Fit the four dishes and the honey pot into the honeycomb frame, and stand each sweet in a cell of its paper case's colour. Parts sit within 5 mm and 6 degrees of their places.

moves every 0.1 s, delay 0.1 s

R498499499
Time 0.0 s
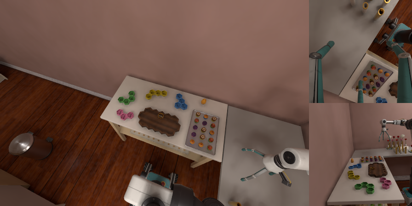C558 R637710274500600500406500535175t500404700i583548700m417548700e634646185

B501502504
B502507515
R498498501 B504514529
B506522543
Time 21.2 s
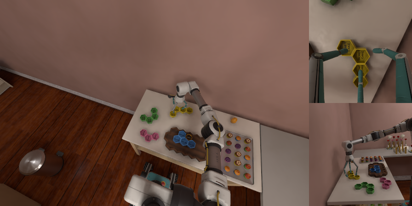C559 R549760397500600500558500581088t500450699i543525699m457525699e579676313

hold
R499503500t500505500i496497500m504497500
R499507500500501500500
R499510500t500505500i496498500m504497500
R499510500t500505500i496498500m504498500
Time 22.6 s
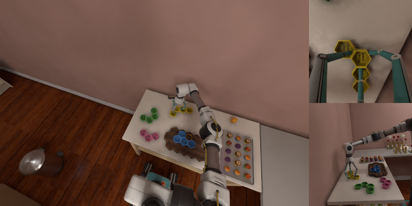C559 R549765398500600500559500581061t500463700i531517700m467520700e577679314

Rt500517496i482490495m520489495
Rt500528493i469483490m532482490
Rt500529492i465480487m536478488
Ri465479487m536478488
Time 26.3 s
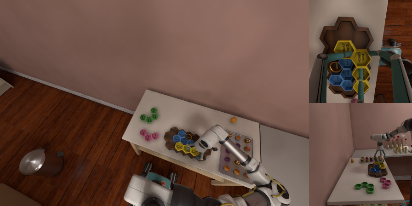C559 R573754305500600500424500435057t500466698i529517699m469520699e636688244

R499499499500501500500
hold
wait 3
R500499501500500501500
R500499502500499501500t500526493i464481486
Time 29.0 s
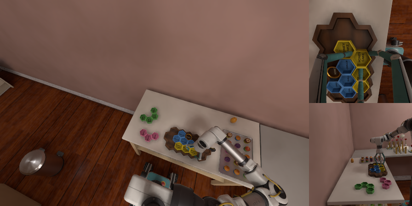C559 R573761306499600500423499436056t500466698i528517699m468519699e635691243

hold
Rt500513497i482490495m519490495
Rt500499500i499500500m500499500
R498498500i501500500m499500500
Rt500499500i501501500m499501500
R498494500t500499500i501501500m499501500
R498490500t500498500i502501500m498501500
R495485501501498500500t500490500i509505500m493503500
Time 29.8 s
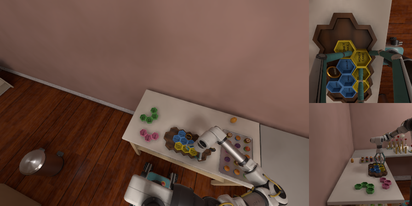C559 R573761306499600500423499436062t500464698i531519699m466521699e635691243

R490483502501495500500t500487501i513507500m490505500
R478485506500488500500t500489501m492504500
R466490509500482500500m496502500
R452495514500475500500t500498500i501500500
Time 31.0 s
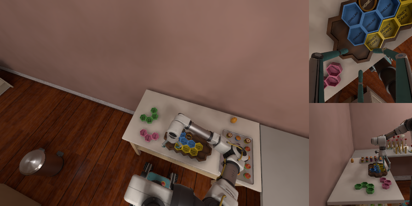C559 R526756320500600499500499400088t500450699i543525699m456525699e610696286

R434503519501465500500
R435503520501465501500
R437503518500466501500
R445504516500470501500
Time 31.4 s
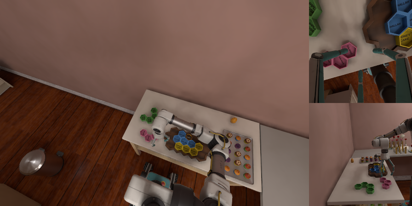C559 R501758328500600499546499411088t500450699i543525699m456525699e586694305

R454504513501475500500
R467505509501482500500
R478504506501489500500
R489503503
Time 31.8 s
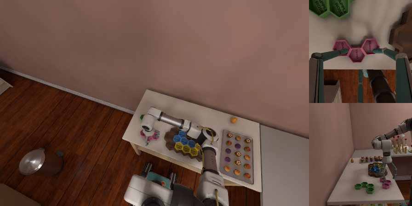C559 R489759332501600500567499426088t500450699i543525699m456525699e574692310

R495501501500498501500
hold
hold
hold
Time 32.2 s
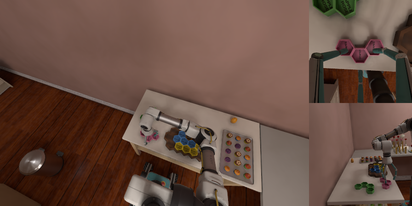C559 R488760332500600500568500427088t500450699i543525699m456525699e574692310

R498503499t500505500i496497500m504497500
R498508500
R498511500t500505500i496497500m504497500
R498512500t500505500i496498500m504498500
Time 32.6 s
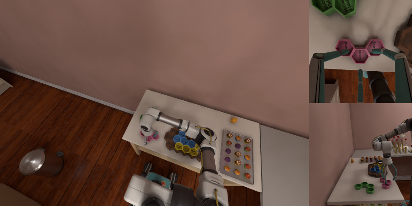C559 R488762332500600499568500427080t500454699i540523699m460523699e574693310

R498510499t500505500i496498500m504498500
R499507499t500505500i496498500m504498500
R499504499t500505500i496498500m504498500
Rt500505500i496498500m504498500
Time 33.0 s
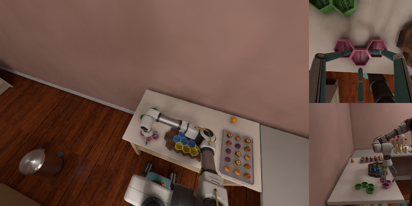C559 R487765332500600499568500427069t500460699i536520699m464521699e573694309

Rt500505500i496498500m504498500
Rt500500501i496498500m504498500
Rt500499500i501500500m504497500
R499499500i501500500m504497500
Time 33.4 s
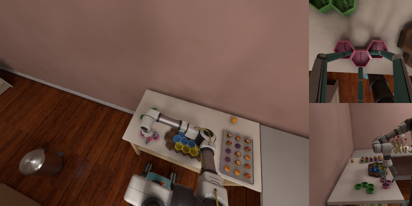C559 R487765332500600500568500427062t500462700i533520699m468518699e573695309

Rm504497500
Rt500501500m501500500
Rt500512498i486492498m513493497
Rt500523495i473484493m525485492
Rt500529492i464479488m535479487
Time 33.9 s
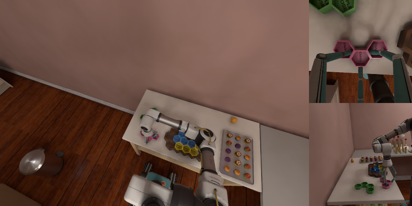C559 R487765333500600500568500427060t500463700i533519699m472517699e573695309

hold
R499496499m534479487
R500491499
R503483500501504500500t500526493
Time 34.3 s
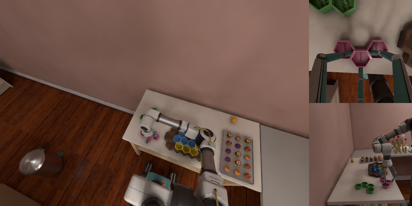C559 R487765333500600499568500427057t500465699i531519699m473517699e573695309

R508477500501511500500
R517476501500521500500
R527478501500531500500
R533483501500538500500
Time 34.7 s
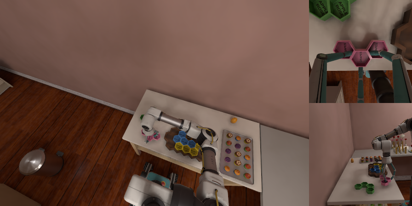C559 R490759333500600500559500420057t500465698i531520699m472517699e576692309

R537487501500542499500
R537491501500544499500e532497488
R538494501499544499500e533495487
R538495502500544500500
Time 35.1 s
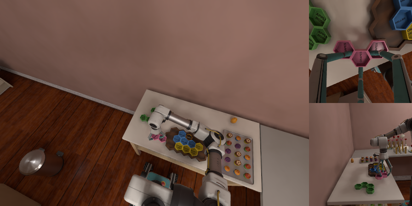C559 R503754333500600500515500401057t500465698i531520699m472517699e587692305

R538496502500544499500
R537497501500544499500
R536498501500543499500
R534499501500539499500e527496483
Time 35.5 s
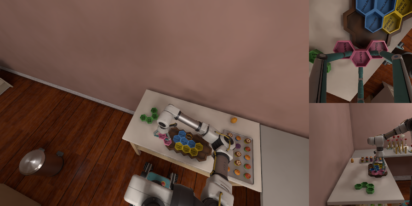C559 R516752334500600500462500407057t500465698i531520699m472517699e597692299

R529500501500534499500e525491486
R521501501500525499500e519492489
R512503500500516500500e511498492
R505503499
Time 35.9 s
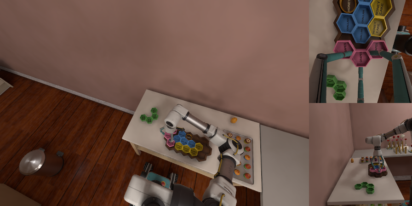C559 R527753335500600500427500431057t500465698i531520699m472517699e605691294

hold
hold
hold
R499499501499500500500
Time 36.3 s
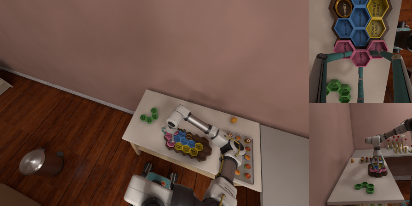C559 R529754335500600500423500436057t500465698i531520699m472517699e606691293

R499499502
R499500502499500501500
R499502501
R499505500
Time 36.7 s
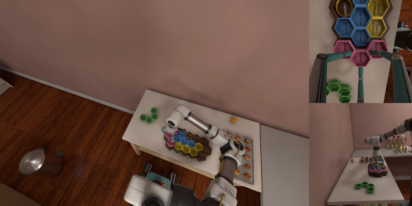C559 R529754335499600499423499436057t500465698i531520699m472517699e606691293

R500507499
R500507499t500525494i465479488
R501506498500501500500
R502504498
